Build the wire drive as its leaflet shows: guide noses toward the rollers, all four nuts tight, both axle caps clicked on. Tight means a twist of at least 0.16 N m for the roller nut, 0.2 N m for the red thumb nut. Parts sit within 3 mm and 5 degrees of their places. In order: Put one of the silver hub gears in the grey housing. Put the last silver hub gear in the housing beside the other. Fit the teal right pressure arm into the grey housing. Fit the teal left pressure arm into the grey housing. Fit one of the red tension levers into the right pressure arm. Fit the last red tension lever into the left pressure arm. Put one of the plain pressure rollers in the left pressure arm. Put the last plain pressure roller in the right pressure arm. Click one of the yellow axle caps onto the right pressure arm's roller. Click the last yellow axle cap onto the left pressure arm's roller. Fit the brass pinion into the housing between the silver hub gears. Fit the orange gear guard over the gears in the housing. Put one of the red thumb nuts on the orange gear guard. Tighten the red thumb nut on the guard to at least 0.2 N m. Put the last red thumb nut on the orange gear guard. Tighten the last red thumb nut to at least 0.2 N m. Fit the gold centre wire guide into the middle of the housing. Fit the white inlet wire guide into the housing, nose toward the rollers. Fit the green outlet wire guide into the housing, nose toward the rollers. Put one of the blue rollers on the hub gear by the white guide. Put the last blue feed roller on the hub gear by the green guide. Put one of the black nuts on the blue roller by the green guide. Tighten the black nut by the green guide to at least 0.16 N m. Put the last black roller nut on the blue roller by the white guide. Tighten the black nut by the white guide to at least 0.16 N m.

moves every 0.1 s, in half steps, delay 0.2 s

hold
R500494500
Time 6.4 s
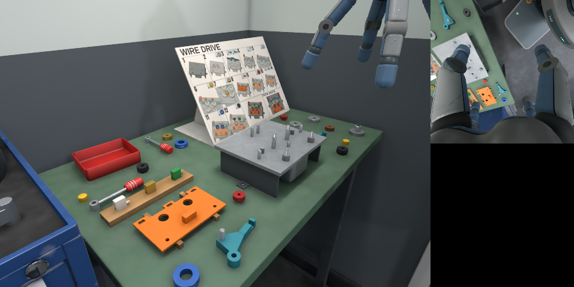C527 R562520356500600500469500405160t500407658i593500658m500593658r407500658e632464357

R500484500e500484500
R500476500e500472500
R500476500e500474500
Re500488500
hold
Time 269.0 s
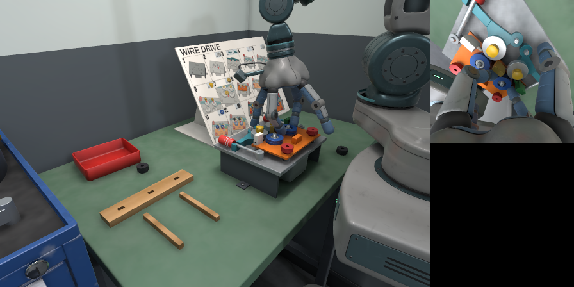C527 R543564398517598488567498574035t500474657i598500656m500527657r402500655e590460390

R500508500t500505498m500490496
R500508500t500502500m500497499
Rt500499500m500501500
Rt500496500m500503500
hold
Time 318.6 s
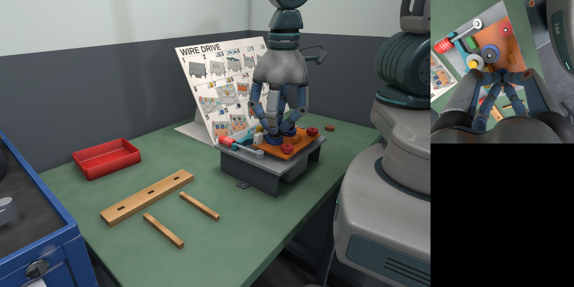C527 R534559387500600501452501412017t500483657i518500657m500518657r483500657e598460389

R502508499499616498500t500498501i501500501
R500508500497616500500
R502508499498616501500m500499500
R502508499500616500500e501504492
R502508499499616498500e499504490
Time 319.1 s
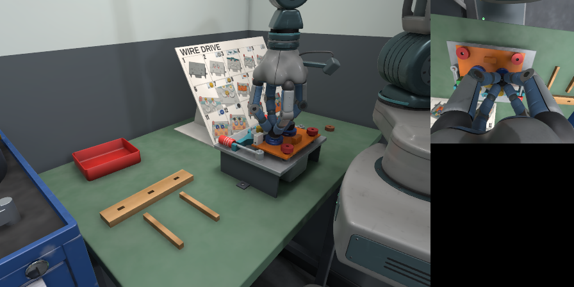C527 R534559387500600500400500495017t500482657i518500657m500518658r482500658e598460388

R502508499497616500500
R502508499498616501500
R502508499500616500500
R502508499500616500500
R502508499499616498500
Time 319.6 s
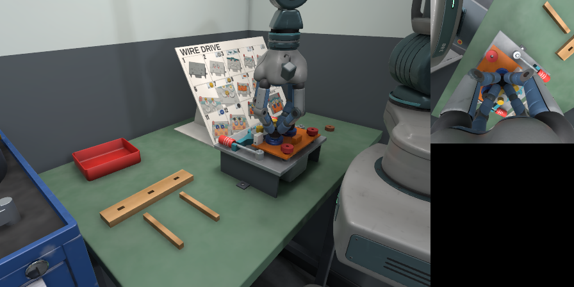C527 R534559387499600500452500588017t500482658i518500657m500518658r482500658e599461387

R502508499500616500500m500500499
R500508497500616500500e499504490
R500508497500616500500e500506487
R502508499500616500500
R500508500500606500500
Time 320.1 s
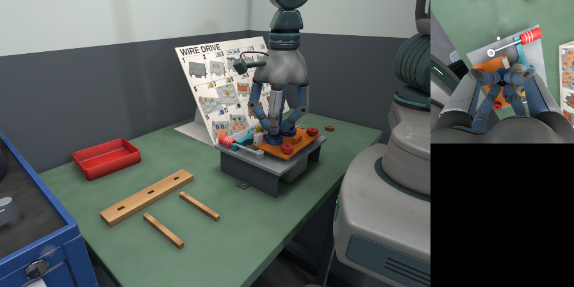C527 R534559387500600501541500591017t500482658i518500657m500518657r482500658e599461386

R500508500500588500500i501500501m500499500
R500508497500560500500
R500508500500530500500
R500508500
Rt500498500
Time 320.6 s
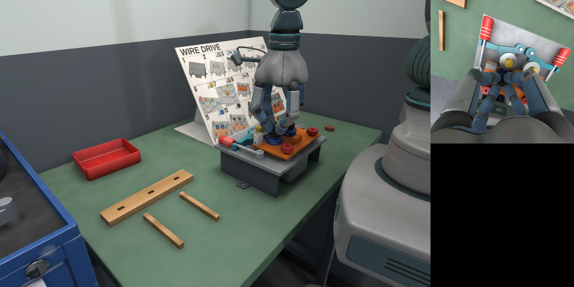C527 R534559387500600501595500533017t500482658i518500658m500518657r482500658e599462384

hold
R500506500499498498500i501500500
R500502500499480498500m500499500
R499498498500454500500t500499501
R502494499500424500500m500498500
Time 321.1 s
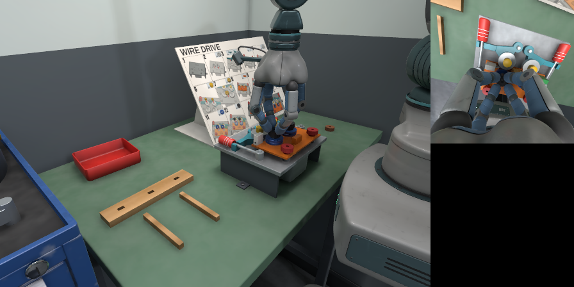C527 R534559387500600500595500531018t500481657i518500658m500518657r482500658e599462384

R502492499500400500500t500501500i501500500r499500500
R500494500500390500500i499500500m500499500r501500500
R500496500500386500500i499500500m500501500
R500500500500386500500t500501500
R500500500500386500500
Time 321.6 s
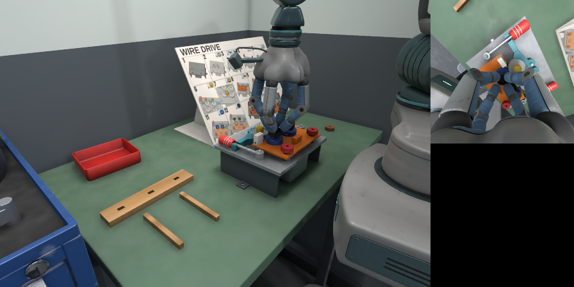C527 R534557387499600500545500589017t500481658i519500658m500517657r481500658e600461386

R500500500500386500500e496500498
R498500501500386500500
R500500500502388499500
R497500500502386499500
R499500498500386500500
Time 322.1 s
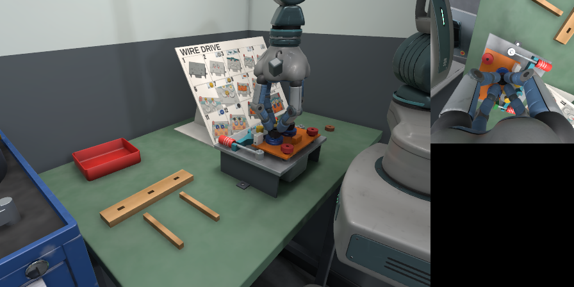C527 R534557387499600500448500585017t500482658i518500658m500518657r482500658e599461386

R502500499500386500500
R501500502500388500500
R498500501500388500500
R500500500502386499500
R500500500502386499500
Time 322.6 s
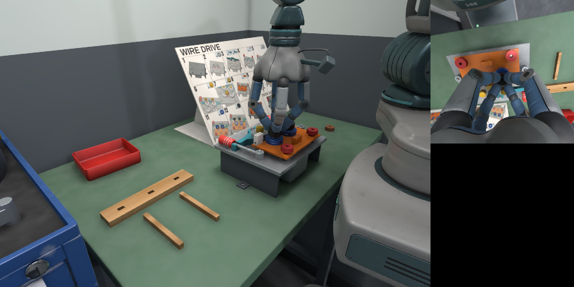C527 R534557387500600499400500490017t500482658i518500658m500518657r482500658e599460388

R500502500500386500500
R500500500500386500500
R500500500500386500500
R499500498502386499500
R499500498500388500500
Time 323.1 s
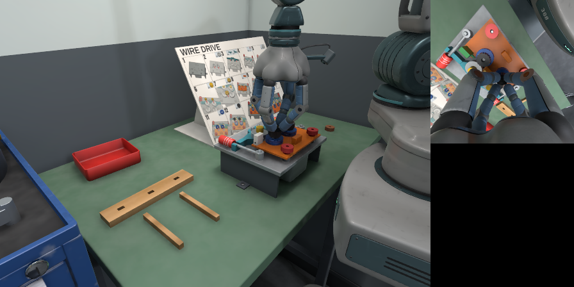C527 R534557387500600499448500415017t500482658i518500658m500518657r482500658e599460389

R500500500500390500500
R503504500500404500500
R500506500501426502500
R500510500501458502500
R500512500500488500500
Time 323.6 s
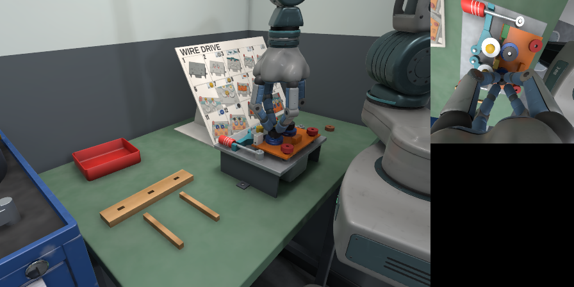C527 R534558387500600500542500409017t500482658i518500658m500518657r482500658e598460390

R500510500500520500500
R500508500500548500500r500500499
R500508500500578500500
R500508500499602498500
R500508500499614498500i501500500e498502491
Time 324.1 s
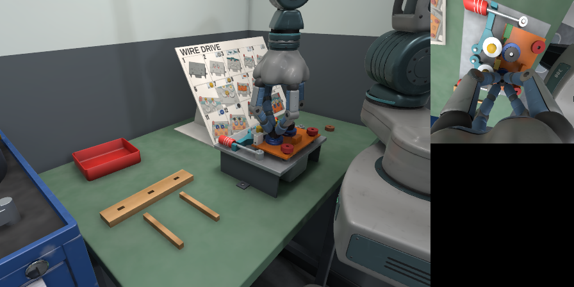C527 R534559387500600500520500402017t500482658i518500657m500518657r482500657e598460390

R500508500500616500500
R502508499500616500500
R500508500499616498500
R502506499499616498500r500500501
R502506499500616500500
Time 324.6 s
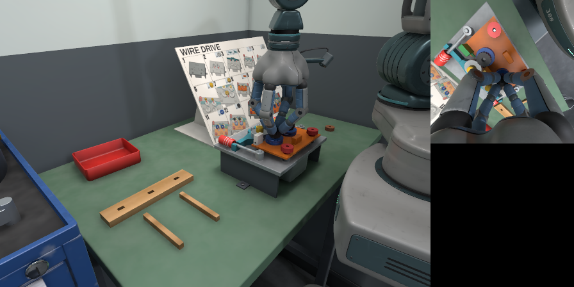C527 R534559387500600500428500431017t500482657i518500657m500518657r482500657e598460388

R502508499500616500500i501500501
R502508499498616501500
R502508499498616501500
R502508499500616500500
R502508499499616498500e499504490
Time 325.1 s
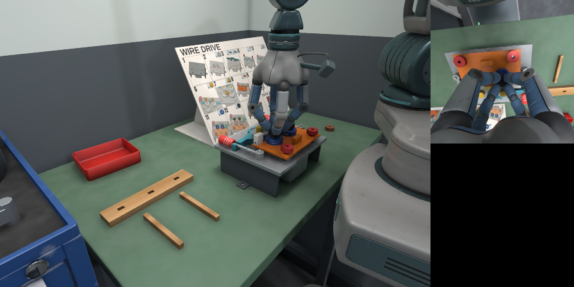C527 R534559387500600500401500515017t500482657i518500657m500518657r482500658e598460388

R502508499497616500500t500499500
R502508499498616501500
R499508498500616500500
R500506497500616500500
R502506499500616500500
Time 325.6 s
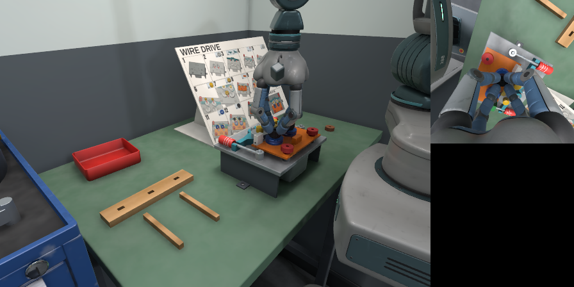C527 R534559387499600500461500592017t500482657i518500657m500518657r482500658e598461387

R500508500500616500500r501500499
R499508498499616498500
R500506500498616501500i502500501e501506489
R502506499500614500500
R500506497500598500500r501500500
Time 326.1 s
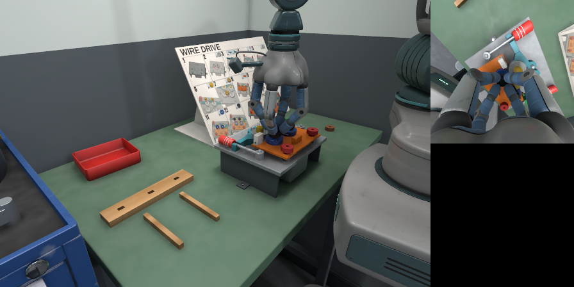C527 R534559387500600500566500575017t500482657i518500657m500518657r482500657e598462385

R500508500500578500500
R500506500500546500500t500500501i501500501
hold
hold
hold
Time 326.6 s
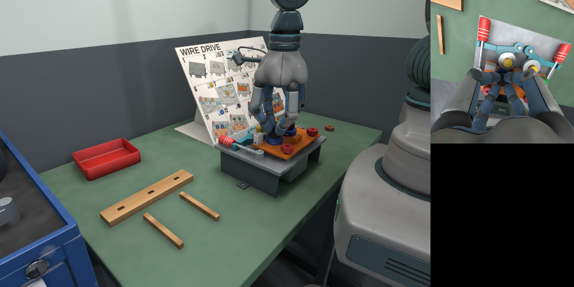C527 R534559387500600501596500529017t500482658i518500658m500518657r482500657e599462384

R500502500500478500500
R500498500499452498500
R500494500499422498500
R500492500500400500500
R500494500500390500500i499500499
